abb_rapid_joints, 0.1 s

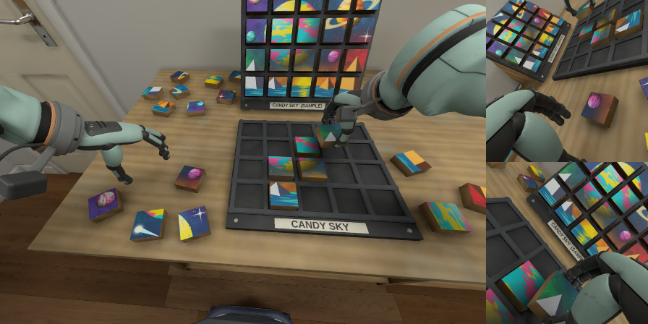R joints 99 72 -55 124 103 -105 102, 540 -151 76, 0 0 -100, 99 10 0, 45, tips 13 10 104, 18 68 106, 3 68 105. L joints 67 98 -23 139 117 -76 52, 438 206 75, 0 -1 -100, -80 60 0, 62, tips 13 -2 105, 18 -76 106, 3 -77 106. Torso joints 98. Base. Head 4 32. Camera 257 8 333, 61 6 -79, 7 -100 -2
T_ROB_R: MoveAbsJ [99.4,71.9,-54.9,124.0,103.2,-105.0,102.0], vmax, fine, tool0;
T_ROB_R: g_MoveTo 44.9;
T_ROB_R: Set_thumb [12.9,10.3,104.5];
T_ROB_R: Set_index [18.2,67.7,105.6];
T_ROB_R: Set_middle [3.1,67.8,105.4];
T_ROB_L: MoveAbsJ [67.3,98.2,-22.5,138.7,117.0,-75.6,51.9], vmax, fine, tool0;
T_ROB_L: g_MoveTo 62.0;
T_ROB_L: Set_thumb [12.9,-1.9,104.8];
T_ROB_L: Set_index [17.7,-76.3,105.6];
T_ROB_L: Set_middle [3.1,-76.7,105.8];
Set_torso [98.1];
Set_base [0.0,0.0,0.0];
Set_head [4.3,32.4];

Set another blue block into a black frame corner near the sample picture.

T_ROB_R: MoveAbsJ [108.4,62.7,-62.2,125.7,106.4,-112.4,119.2], vmax, fine, tool0;
T_ROB_R: g_MoveTo 30.3;
T_ROB_R: Set_thumb [13.6,27.1,102.6];
T_ROB_R: Set_index [17.9,57.1,104.5];
T_ROB_R: Set_middle [3.2,61.1,104.2];
T_ROB_L: MoveAbsJ [55.5,118.6,-20.0,137.9,128.5,-53.1,22.2], vmax, fine, tool0;
T_ROB_L: g_MoveTo 62.3;
T_ROB_L: Set_thumb [12.9,-1.7,104.7];
T_ROB_L: Set_index [17.6,-76.5,105.6];
T_ROB_L: Set_middle [3.1,-76.9,105.8];
Set_base [0.2,-0.1,0.0];
Set_head [4.3,32.3];
